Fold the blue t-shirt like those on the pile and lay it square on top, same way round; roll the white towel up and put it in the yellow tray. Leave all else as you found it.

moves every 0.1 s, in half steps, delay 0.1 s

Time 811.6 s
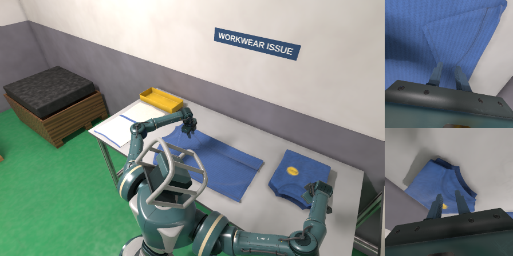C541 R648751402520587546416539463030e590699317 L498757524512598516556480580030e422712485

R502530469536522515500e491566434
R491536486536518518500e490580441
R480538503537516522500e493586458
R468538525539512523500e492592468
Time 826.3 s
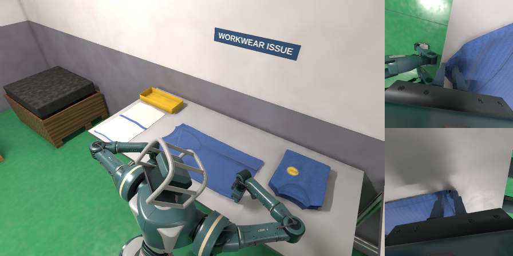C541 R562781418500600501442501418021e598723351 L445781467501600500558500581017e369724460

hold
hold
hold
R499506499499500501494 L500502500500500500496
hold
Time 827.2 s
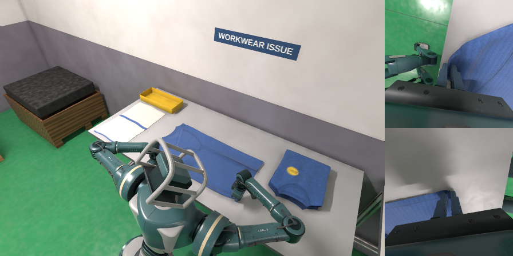C541 R562781418500600501443501418007e598723351 L445781467501600500558500581005e369724460

L499502501500500500504
R499506499499500501495 L500502500500500500495
hold
hold
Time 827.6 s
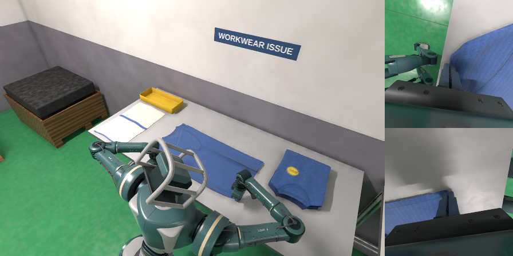C541 R562781418500600501443501418003e598723351 L445781467501600500558500581002e369724460

hold
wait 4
R499500499497500503500 L497488500
R500496497 L496472499
R501490499497500503500 L499464499
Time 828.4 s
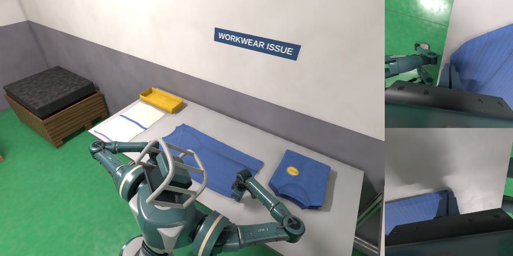C541 R562780418499600500443499418003e598723352 L444779467500600500558500581002e369724460

R501486501496500502500 L499462499
R501484501494500503500 L499460501
R501484501494500503500 L500456506
R503482503496500504500 L503452508
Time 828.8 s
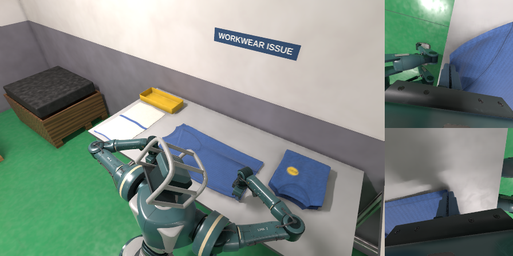C541 R562777418497600496443495418003e598722353 L444769467501600500558500581002e369723460

R503482506496500504500 L504450510
R503482506494500503500 L506448514
R504482507494500503500 L507446518
R507482507494500503500 L510444521e520480517
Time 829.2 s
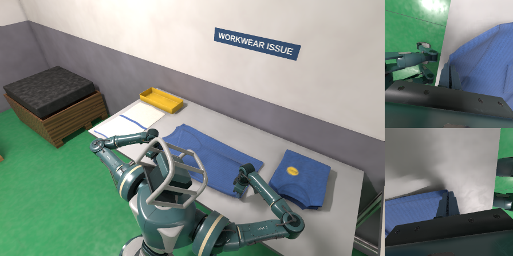C541 R563773420494600493443491418003e598721355 L445757471500600500558500581002e372721463

R509482508494500503500 L515444525e525474521
R507482510493500504500 L519444532
R507482513494500506500 L523448539
R510484513496500504500 L526452545
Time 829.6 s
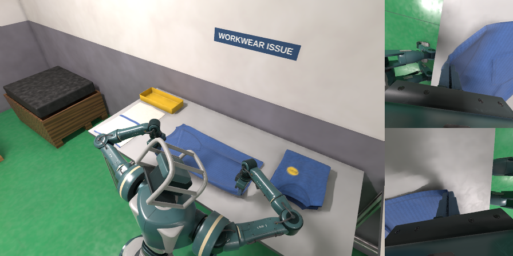C541 R565769421492599488443486419003e597720357 L449747476500600500558500581002e377716467

R510484513493500504500 L531456549503500500500
R510486515493500504500 L535460553
R512488517493500504500 L538464559501500499500
R515490517493500504500 L541472561
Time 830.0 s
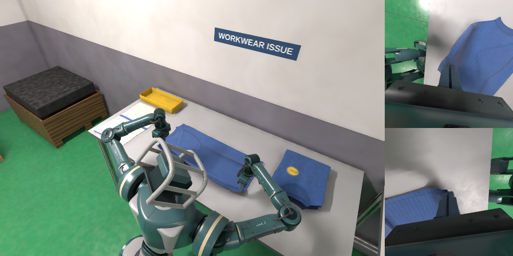C541 R567765425488598483444479420003e596719362 L457736489501600500558499581002e388710474

R513492518493500504500 L544478561
R513494518493500504500 L545484563503500500500e548468516
R513496518493500504500 L545490565504500498500e547466512
R513498518493500504500 L545496565
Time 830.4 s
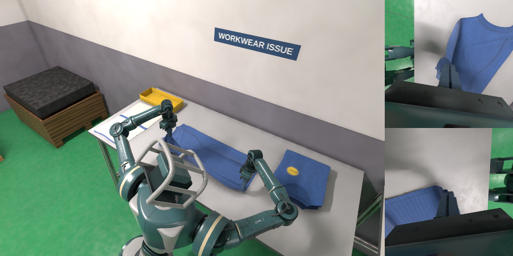C541 R570764428484596479444474421003e595718366 L466732501501600501558499581002e397706478

R513502518493500504500e491492524 L545504565
R515504517493500504500e491492524 L545512565504500498500
R513504518493500504500e489490523 L544518564
R512508517493500504500e489496523 L542526563
